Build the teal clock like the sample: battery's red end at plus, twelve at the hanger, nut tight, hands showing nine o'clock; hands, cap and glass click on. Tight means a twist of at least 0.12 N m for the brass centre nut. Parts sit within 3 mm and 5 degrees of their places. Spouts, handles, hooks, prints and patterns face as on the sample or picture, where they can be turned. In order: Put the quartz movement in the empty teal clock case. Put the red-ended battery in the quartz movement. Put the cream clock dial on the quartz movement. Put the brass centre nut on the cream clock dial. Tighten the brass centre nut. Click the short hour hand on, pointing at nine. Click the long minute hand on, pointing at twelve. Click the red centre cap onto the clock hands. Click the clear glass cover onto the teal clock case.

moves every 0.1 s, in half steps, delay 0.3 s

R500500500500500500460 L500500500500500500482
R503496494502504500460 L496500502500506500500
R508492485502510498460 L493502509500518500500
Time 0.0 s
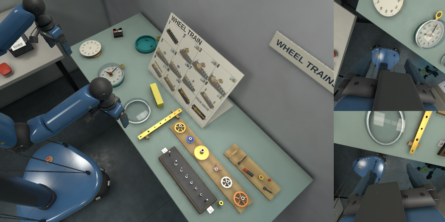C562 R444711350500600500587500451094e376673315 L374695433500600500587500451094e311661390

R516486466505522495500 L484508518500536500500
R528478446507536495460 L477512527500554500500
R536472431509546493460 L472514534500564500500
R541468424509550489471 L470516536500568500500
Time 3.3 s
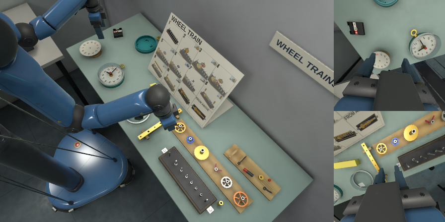C562 R503701340515599506537500407029e418673333 L417701469500600500508500400076e354662421

B529485493
B526487494
B523489495
B519490495
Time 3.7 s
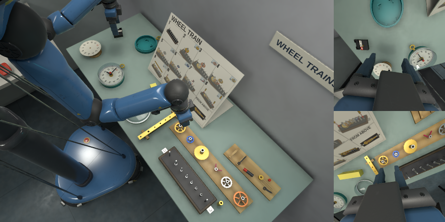C562 R517701344516599506534500406029e432673339 L434701475500600500505500400076e370662429

B515492496
B511495498
B508497499
hold
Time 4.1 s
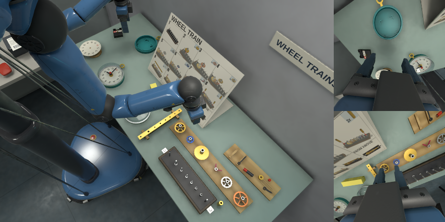C562 R526701347516599505533500406029e442673343 L446701479500600500504500400076e381662434

hold
hold
hold
hold
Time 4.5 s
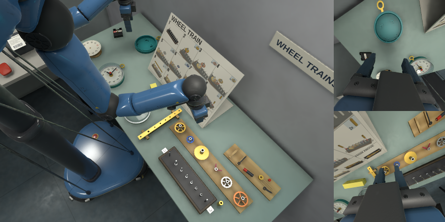C562 R529701348516599505533500405029e446673345 L449701481500600500503500400076e385662436

hold
hold
R500508500e500508500 L500508500e500508500
R498522500e500522500 L498522500e500522500
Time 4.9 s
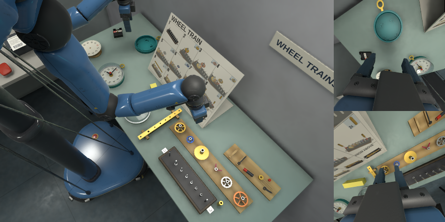C562 R528700348516599506533500405029e445673345 L448701480500600500503500400076e385662436

R498538500e498536500 L498538500e500536500
R500546500e498542500 L500546500e500542500
R502550500e498542500 L502550500e498544498
R500544500e498542500 L502544500e500542498
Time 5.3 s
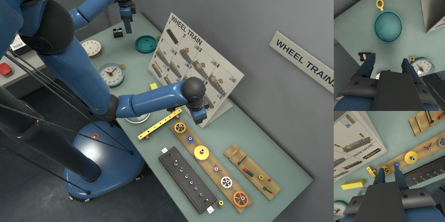C562 R528704348516599505533500405029e445676345 L448704480500600500503500400076e385664436

R500532500e502540500 L500532500e500540500
R500514500e506530499 L500514500e502528502
hold
hold
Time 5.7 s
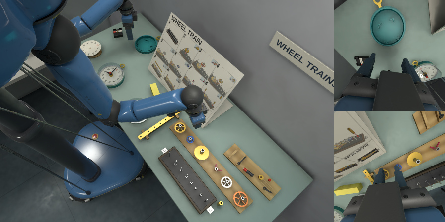C562 R529715348516599505533500405029e445685345 L449715480500600500503500400076e385673436

hold
hold
R509502491500504500500 L493504507500510500500
R520504481502510498500 L484506516500522500500
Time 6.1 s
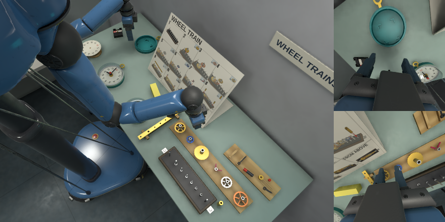C562 R529715348516599505533500405029e446689345 L449716480500600500503500400076e385677436

R539506469501520494500 L471510530500538500500
R557508455501528492500 L461512541500556500500
R572508443501534490500 L452514550500566500500
R579510434501538488500 L450516554500570500500
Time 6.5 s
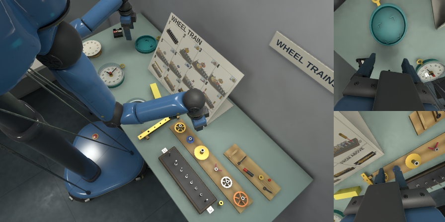C562 R532716345517598505527500404029e447688345 L446717483500600500491500400076e384677436

R580510432501540488500 L448516555500572500500
R582510430499542488500 L448516555502574500500
R582510430499542488500 L450516552502572500500
R580510430497540488500 L452516550502570500500
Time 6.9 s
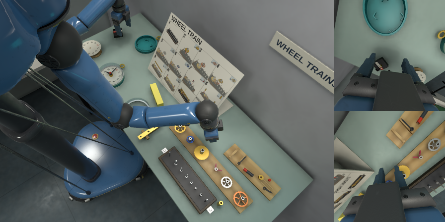C562 R548719332525597500501500400029e456687342 L436720494500600499444500417076e380678440

R580510432497540488500 L461520541500562500500
R580510432495540489500 L471522530500550502500
R576508432495540489500 L486520516502534502500
R569510437495536491500 L497516504502520500500
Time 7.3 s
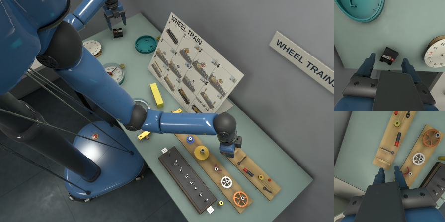C562 R566721317532594490470500404029e469682338 L425724505501600500410500457076e376678444

R553520453495530493500 L500508500
R533528470495524493500 L500502500500502500500
R514526486495516495500
R503518496498510496500 L498500500
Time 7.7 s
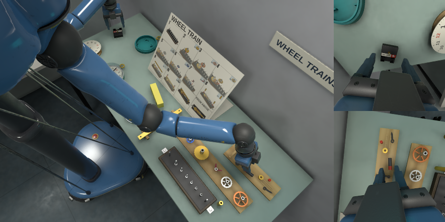C562 R582724303534592478445500417029e482675334 L422728508500600500402500479076e374677445

R500510500
hold
hold
hold
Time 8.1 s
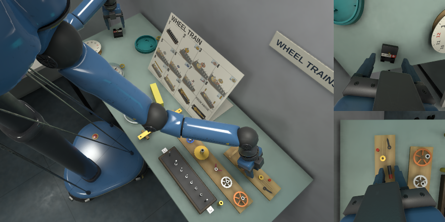C562 R585729300534590472436500423029e487671333 L422728508500600500402500479076e374677445

R498508502500500500494 L500508500500500500491
R499518504500502500500 L500518500
R497526506 L502528500
R499530504500502500500 L502536500
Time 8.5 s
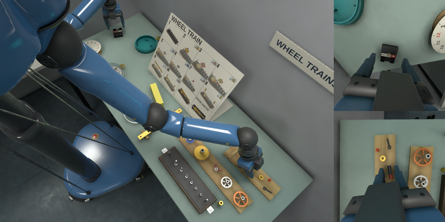C562 R585729300534590472436500423029e487671333 L422728508500600500402500479076e374677445

R498526502 L500536500
R500516502 L500530500
R500508500 L500522500
L500514500
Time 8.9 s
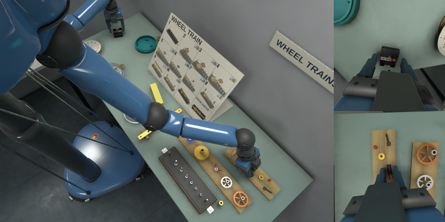C562 R584735301533590471435500424023e487671334 L423735508500600500402500479067e374677445

L500508500
R500498500
hold
R500498500500500500476 L500498500500500500460
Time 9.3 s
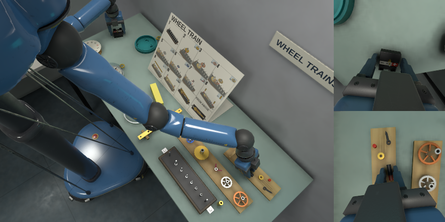C562 R585737301533590471435500424023e488671334 L423740508500600500402500479067e374677445

L500498500500500500460
R500500500 L500500500500500500460
L498500500
L498500500500500500460
L500500500500500500490
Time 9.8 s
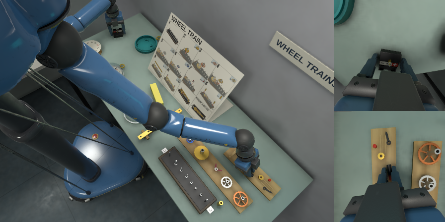C562 R585737301533590471435500424013e488671334 L423740509500600500402500479059e374677445

L500500500500500500490
L500500500500500500490
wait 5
R500488500 L500488500
R498472500 L500474500500496500500
R495446507500494502500 L502458498500478500500
R484434518500486502500 L507446495500456500500
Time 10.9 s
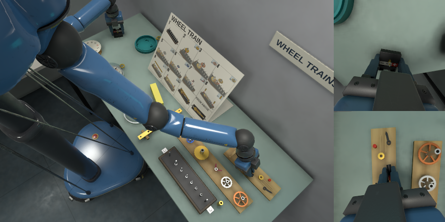C562 R585737301533590471435500424012e488671334 L423740509500600500402500479053e374677445

R461450543502478502500 L523444487500444500500
R438478566502474504500 L540450477500438500500
R429494579503474506500 L555468469500434500500
R427500579503474506500 L562486466500432500500
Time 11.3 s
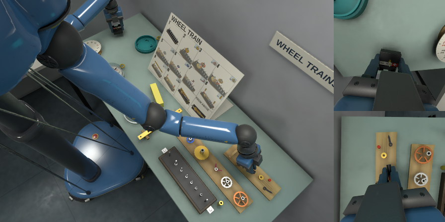C562 R583727303534590473439500421012e485673335 L423731508500600500407500462053e375677445

R427504579502472504500 L566496464498434500500
R425504580502472504500 L568498461500434498500
R425502580503474506500 L566498462500434498500
R425502580501474506500 L564498462500432500500
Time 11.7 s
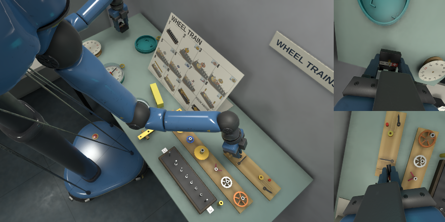C562 R568723319536592482455500411012e469682340 L434724502500600500436500423053e380676444

R425502582500472504500 L566498464500432500500
R425502580502472504500 L566500464500434498500
R425502580503474506500 L562506466500436498500
R425502580501474506500 L555514469500440500500
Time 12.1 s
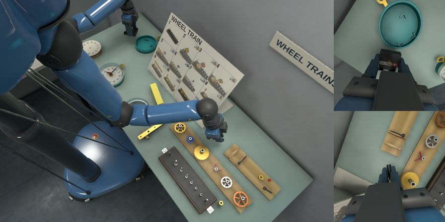C562 R552724336536593490474499403012e453687344 L449724494500600500482500402053e388672443

R425502580501472506500 L534526480500450500500
R425502580501472506500 L515532490500460498500
R423502580501472506500 L504528498500472498500
R423502580500472504500 L500518500500484500500
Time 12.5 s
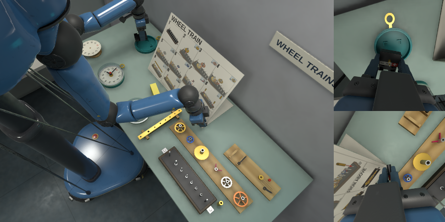C562 R536724354534594497494499400012e439689346 L463726486499600500530500405053e397667442

R425500580500472504500 L500506500500492500500
R427500579501472506500 L500500500
R430502583501472506500
R432502587501472506500
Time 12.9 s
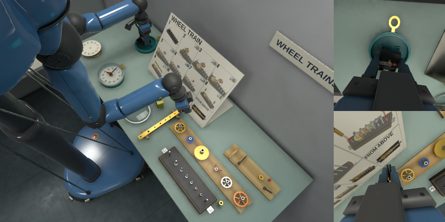C562 R519724371531595504515499401012e428689343 L465732485500600500550500414053e398666442

R434500589501472506500
R434500589499472506500
R436502588499472504500
R436500588499472504500
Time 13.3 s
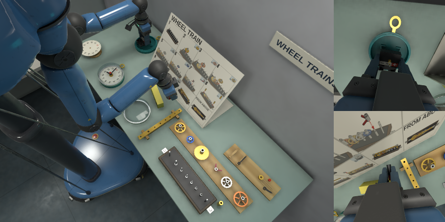C562 R504724389526596509536499407012e425689339 L465732485500600500551500414053e398666442

R434500589499472506500
R435500591499472506500
R436500588499470504500
R436500588499470504500
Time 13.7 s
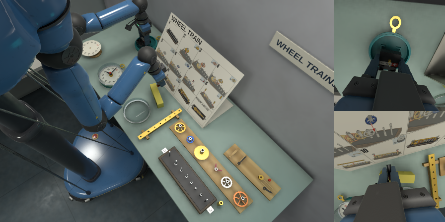C562 R490724408521597512554499416012e430689340 L465732485500600500551500414053e398666442

R438500586499472504500
R441500582497474504500
R450500569498478502500
R458498555498484502500
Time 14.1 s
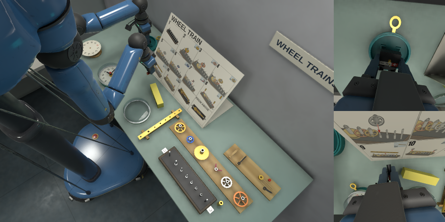C562 R475724427515598515571500430012e435689348 L465732485500600500551500414053e398666442

R472498538500488502500
R485498522500492502500
R493500509
hold
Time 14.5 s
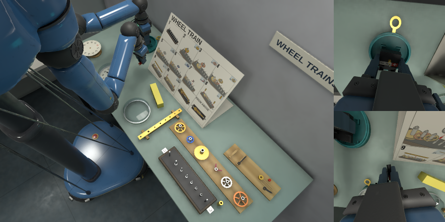C562 R464724442511598514582499443012e438688359 L465732485500600500551500414053e398666442

hold
L500510498500498500500
L500518498500494500500
L500520500
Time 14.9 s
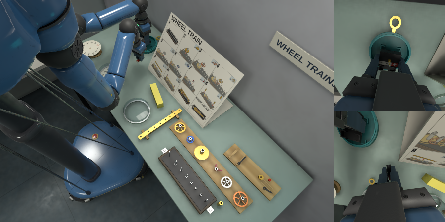C562 R462724445509598515584500446012e438688362 L465732485500600500551500414053e398666442

L500516500
L500512500
L500506502
hold
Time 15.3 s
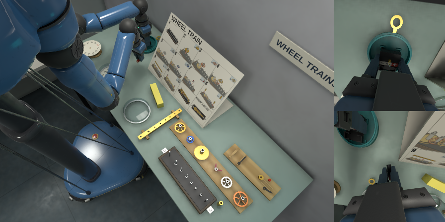C562 R462724445509598515584500446012e438688361 L465735485500600500554500416053e398666442

L498500498
L498500496
L500500496
L502500498
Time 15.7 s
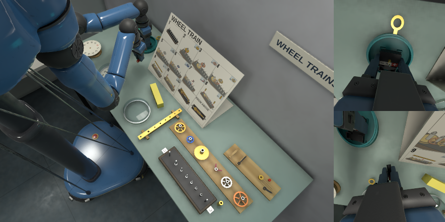C562 R462724445509598515584500446012e438688361 L465737485500600500554500416053e399666442

L502500500
hold
L500500502
hold
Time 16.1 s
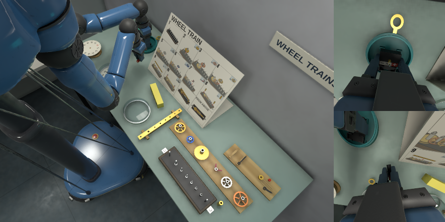C562 R462724445509598515584500446012e438688361 L465737485500600500554500416053e399666442

L498502500
L498506498
L500510498
hold
